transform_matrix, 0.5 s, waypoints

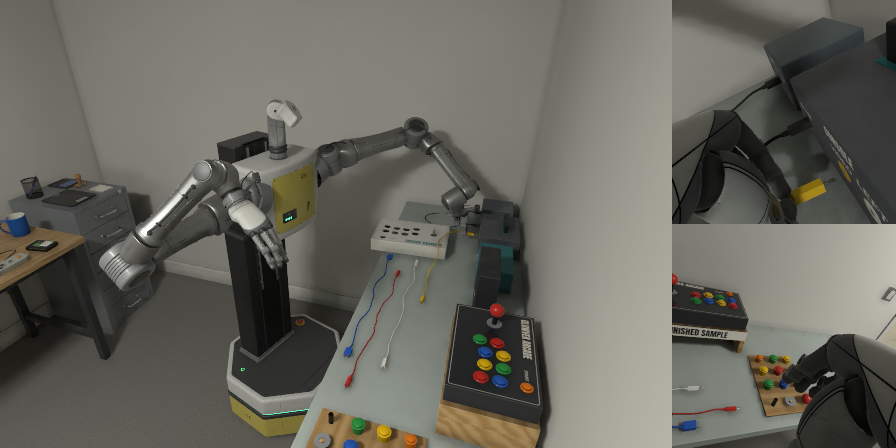R 381 -381 333, 18 18 -97, 94 -33 12, 104, tips 9 -10 133, 25 112 135, 7 113 135, -11 113 131. L 575 551 31, 21 7 -97, 30 -95 0, 0, tips 18 -42 122, 19 -59 123, 7 -48 71, -11 -46 63. Base. Camera 1080 -1024 904, -53 71 -47, 80 60 -1
right matrix: 0.298 0.937 0.181 0.381 0.928 -0.329 0.176 -0.381 0.224 0.115 -0.968 0.333; gripper: 0.104; thumb: 0.009 -0.010 0.133; index: 0.025 0.112 0.135; middle: 0.007 0.113 0.135; ring: -0.011 0.113 0.131
left matrix: 0.929 0.304 0.212 0.575 0.295 -0.953 0.071 0.551 0.223 -0.003 -0.975 0.031; gripper: 0.000; thumb: 0.018 -0.042 0.122; index: 0.019 -0.059 0.123; middle: 0.007 -0.048 0.071; ring: -0.011 -0.046 0.063
base: 0.000 0.000 0.000

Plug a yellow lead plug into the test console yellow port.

right matrix: 0.298 0.937 0.181 0.381 0.928 -0.329 0.176 -0.381 0.224 0.116 -0.968 0.333
left matrix: 0.914 0.285 0.287 0.575 0.271 -0.958 0.090 0.551 0.301 -0.005 -0.954 0.033; thumb: 0.018 -0.045 0.120; index: 0.020 -0.056 0.122; middle: 0.007 -0.048 0.070; ring: -0.011 -0.046 0.062
